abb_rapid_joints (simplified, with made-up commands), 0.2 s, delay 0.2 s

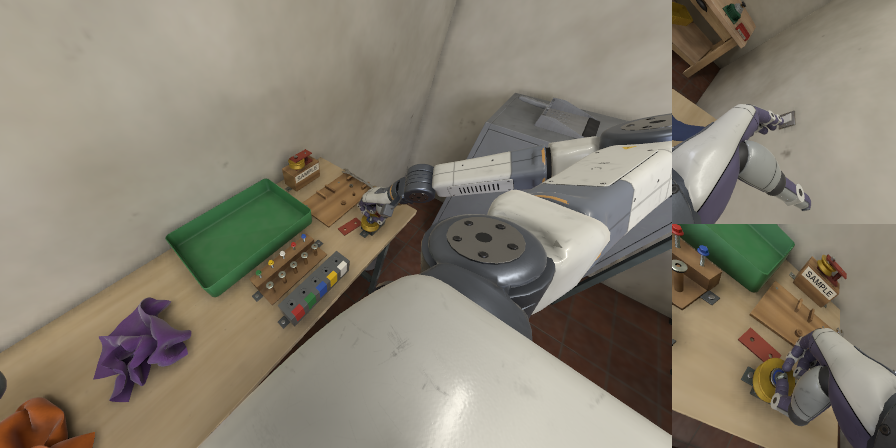R joints 73 112 -107 125 51 -26 35, 336 -473 53, 0 0 -100, 100 0 0, 4, tips 18 33 106, 18 59 108, 6 43 74, -10 40 66, -21 39 59. L joints 72 2 23 128 -37 -98 79, 468 480 592, 98 19 9, 16 -94 29, 96, tips 15 12 123, 21 -106 124, 4 -106 125, -13 -107 122, -28 -104 102. Torso joints 688. Base. Head -47 51. Camera 102 -56 594, 43 -47 -77, -73 -68 0
T_ROB_R: MoveAbsJ [72.8,111.7,-107.1,125.3,51.1,-25.8,35.2], v10, fine, tool0;
T_ROB_R: g_MoveTo 3.6;
T_ROB_R: Set_thumb [17.6,32.7,106.0];
T_ROB_R: Set_index [18.4,59.4,107.7];
T_ROB_R: Set_middle [6.4,43.2,74.1];
T_ROB_R: Set_ring [-10.1,40.2,65.7];
T_ROB_R: Set_little [-21.3,39.4,59.3];
T_ROB_L: MoveAbsJ [72.2,2.0,22.8,128.2,-37.3,-98.4,78.5], v10, fine, tool0;
T_ROB_L: g_MoveTo 96.0;
T_ROB_L: Set_thumb [15.0,12.0,123.1];
T_ROB_L: Set_index [21.1,-105.7,124.2];
T_ROB_L: Set_middle [4.0,-106.3,125.3];
T_ROB_L: Set_ring [-12.5,-106.9,121.6];
T_ROB_L: Set_little [-28.1,-104.4,102.2];
Set_torso [688.0];
Set_base [0.0,0.0,0.0];
Set_head [-47.2,50.7];

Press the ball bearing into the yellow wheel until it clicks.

T_ROB_R: MoveAbsJ [73.2,111.3,-108.2,124.9,49.8,-25.4,36.2], v30, fine, tool0;
T_ROB_R: g_MoveTo 3.2;
T_ROB_R: Set_thumb [17.1,34.0,106.4];
T_ROB_R: Set_index [17.5,60.3,107.9];
T_ROB_R: Set_middle [6.3,43.3,74.3];
T_ROB_R: Set_ring [-10.1,39.4,66.1];
T_ROB_R: Set_little [-21.0,39.4,59.3];
